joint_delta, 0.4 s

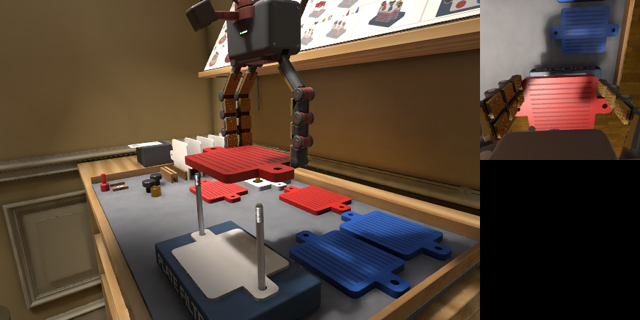R joints -3 26 32 102 1 21 -7, 530 29 171, 0 0 -100, 16 -99 0, 119. Torso joints 426. Camera 350 -313 252, 38 90 -23, 92 -39 -4

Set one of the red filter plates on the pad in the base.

R515500510509489484495491
